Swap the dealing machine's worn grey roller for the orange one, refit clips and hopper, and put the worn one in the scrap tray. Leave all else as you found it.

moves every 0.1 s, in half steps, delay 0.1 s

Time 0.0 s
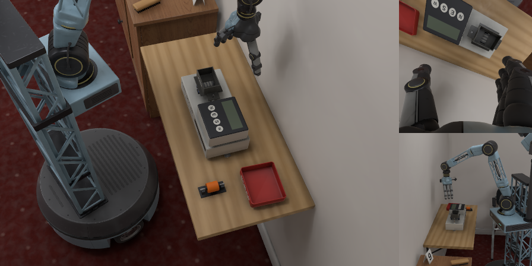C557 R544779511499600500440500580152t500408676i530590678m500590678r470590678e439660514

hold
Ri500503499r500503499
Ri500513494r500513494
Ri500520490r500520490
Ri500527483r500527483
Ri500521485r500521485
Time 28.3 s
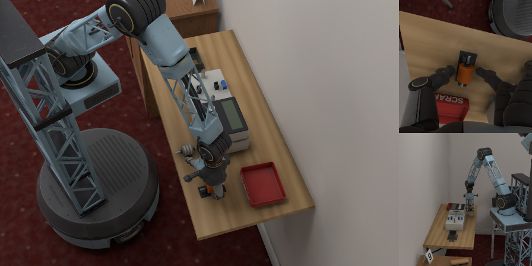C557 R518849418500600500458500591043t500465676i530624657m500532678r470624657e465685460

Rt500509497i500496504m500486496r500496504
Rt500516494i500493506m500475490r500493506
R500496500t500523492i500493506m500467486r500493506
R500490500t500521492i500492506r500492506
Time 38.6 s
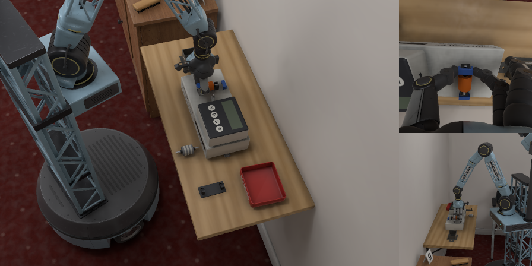C557 R510832517497600500473499596026t500474675i530594676m500524676r470595676e450664510

R498530499
R497530501
hold
hold
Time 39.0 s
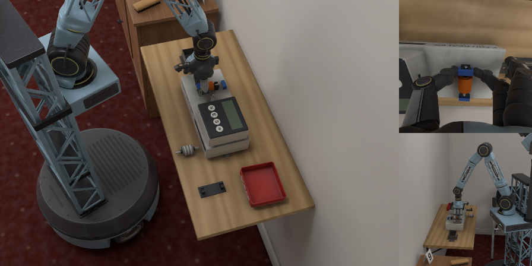C557 R510833517497600500473499596026t500474674i530594676m500524676r470595676e451665510

hold
R498510499
R496498499
R496496499
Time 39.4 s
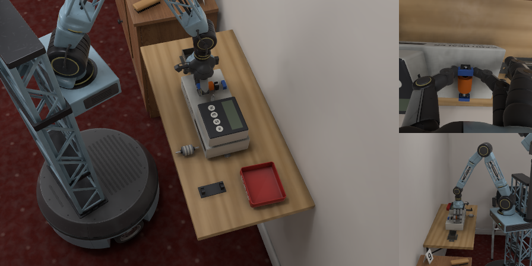C557 R510833517497600500473499596026t500474674i530594676m500524676r470595676e451665510

R498496499
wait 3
R498498499t500516495m500475491
R498502499t500499500m500499500
Rm500500501
Rm500501500
Rt500500499
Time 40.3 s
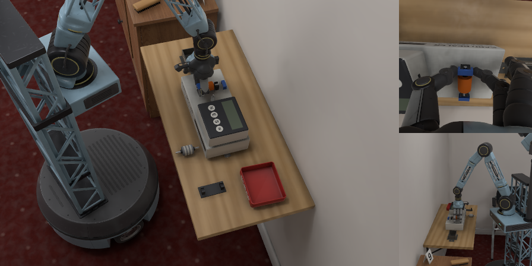C557 R510832517497600500473499596031t500471675i530594676m500526677r470595676e450664509

Rt500499500i500502499m500500499r500502499
R498498499t500495500i500504498m500504500r500504498
R498494499t500490501i500514493m500510501r500516491
R500484500t500487501i500522488m500514501r500517490
R504474501t500489501i500519488r500516490
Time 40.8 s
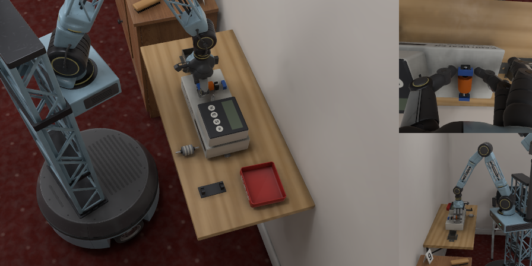C557 R509832517497600500473499596044t500465675i530604671m500533677r470605671e450664509

R511458504i500514489r500514490
R521446506501500498500i500508493r500511491
R539450510i500506495r500508494
R556466515501498498500
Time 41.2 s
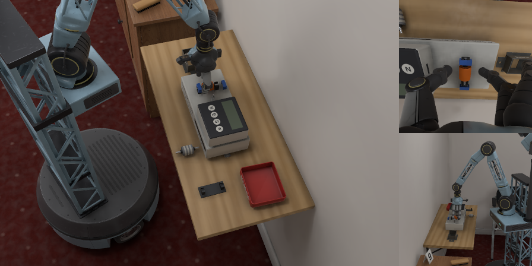C557 R513822518498600500473499596060t500457676i530622659m500541678r470621660e444661509

R571494521499498497500i500502499r500502498e537516514
R575514522e558526517
R568526519501500498500e560530512
R553530513
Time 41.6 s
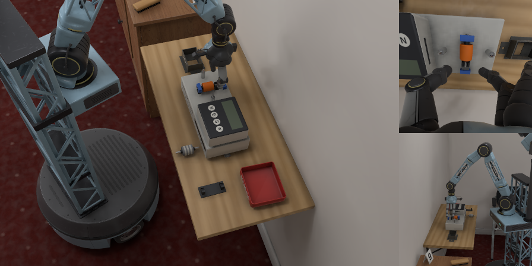C557 R528821522499600500472500596061t500457676i530625657m500541678r470624657e450664511

R531526508
R515518506
R506508502
R502502501
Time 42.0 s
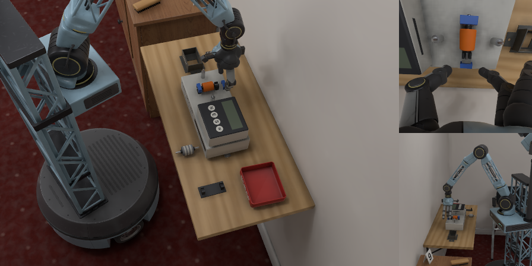C557 R534827523499600500472500596061t500457676i530625657m500541678r470624657e459669513

hold
hold
hold
R499522502500502500500t500504500m500497501
R500542504500506500500t500507500m500493500
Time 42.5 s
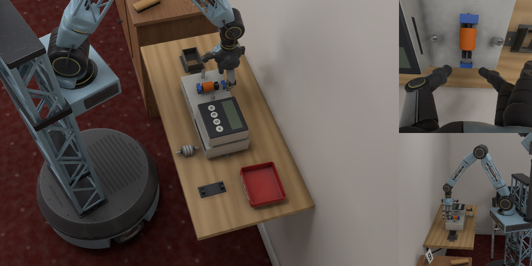C557 R534827523500600500473500596061t500457676i530625657m500541678r470624657e459669513

R503542503t500510500m500490500
R500524500t500512500m500489500
R498508499t500512500m500489500
R500502500t500504500m500497500
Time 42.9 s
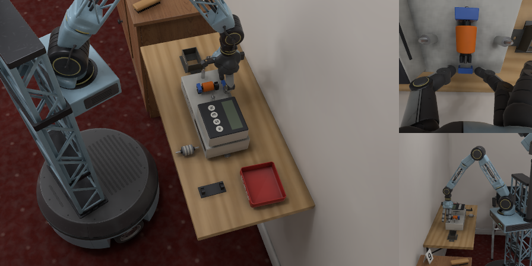C557 R534834524499600500475500597039t500468676i530625657m500530678r470624657e464672514

Rt500509497i500499501m500487496r500497503
Rt500520493i500496504m500470488r500495504
R500496500t500530487i500492507m500456478r500493506
R498488499t500532486i500491507m500455476r500492506
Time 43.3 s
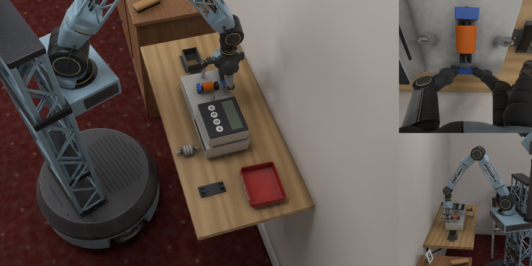C557 R535834524500600500475500597028t500473675i530622659m500524677r470621660e465673514

R496476499i500492506m500455476r500492506
R491466496500498500500i500492506r500492506
R475464493500496500500i500492505r500492505
R461470490500496500500i500492505r500492505
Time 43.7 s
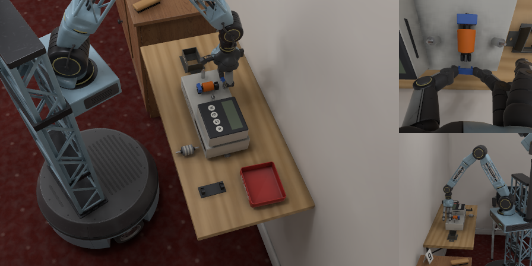C557 R533829523500600500474500597027t500474675i530612668m500524677r470611667e461670513

R467486490r500492505
R481500495i500494503r500492505
Ri500494503r500491504
R498502499i500494503r500493503
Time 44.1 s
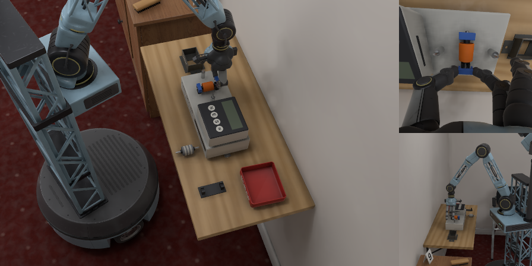C557 R527826522500600500473500596027t500474675i530602673m500524677r470600674e454666512

Ri500494503r500495502
hold
hold
Ri500497501
hold
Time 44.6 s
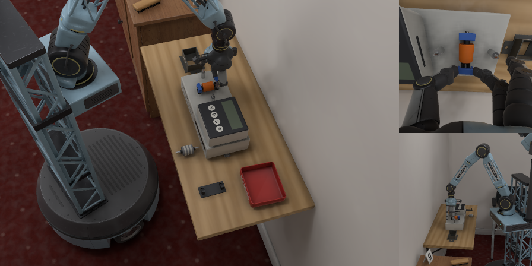C557 R527826522500600500473500596027t500474675i530595676m500524677r470595676e454667512

hold
R498502499
R498506499499502502500
R498512499
R499518502
R500524500
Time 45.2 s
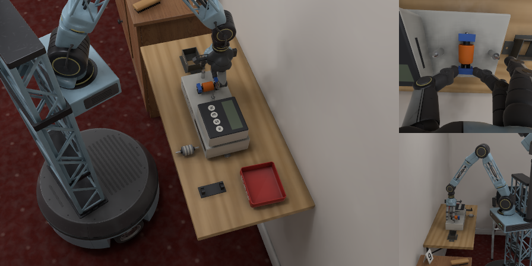C557 R527828522499600500474500596027t500474675i530594677m500524677r470595676e456667512

R500526500
R500528500
R498528499
R499530502
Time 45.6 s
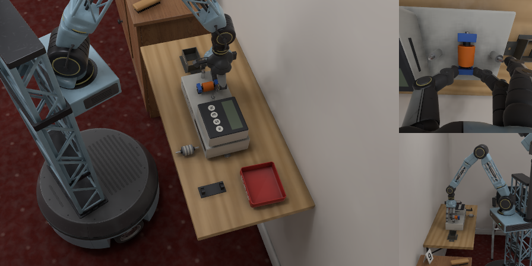C557 R527832522499600500474500596026t500474675i530594677m500524676r470595676e459669512

hold
R497526501
hold
hold
R497512501
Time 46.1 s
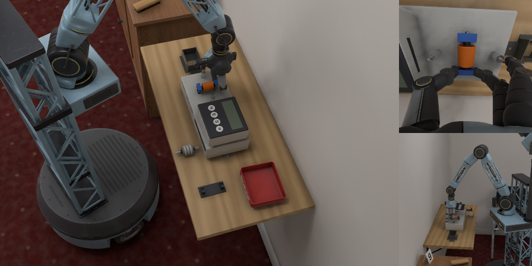C557 R527832522500600500474500596026t500474674i530594677m500524676r470595676e459669512

R497498501
R498496499
R498496499
hold
hold
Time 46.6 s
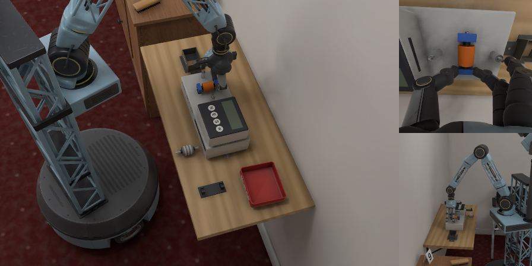C557 R527831522499600500474500596027t500474675i530594677m500524677r470595676e458669512

hold
R497500501t500516495m500475491
R497502501t500501500m500499500
Rt500499500m500501500
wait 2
Rt500500499m500501500
R500498500t500496500i500502499m500504500r500502499
R500494500t500490500i500515492m500510500r500514492
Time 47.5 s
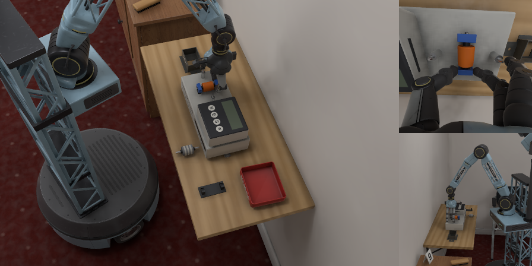C557 R527832522499600500474500596032t500471675i530594677m500527677r470595676e458669512

R500486504t500486501i500520489m500512501r500520489
R499478513t500486501i500520488m500513501r500518489
R497470531t500487501i500515489m500512501r500513491
R495468552t500488500i500511492m500511500r500510492
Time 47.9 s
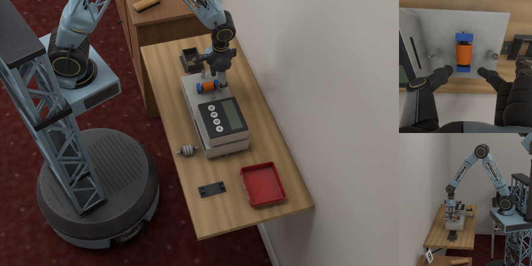C557 R527828524499600500474500596060t500457676i530615665m500540678r470615665e456668512

R487472574t500488500i500507494m500511500r500508494
R477482590t500488500m500512500r500505496
R468496597501498498500t500488500m500512500
R461506597t500488500i500501499m500512500
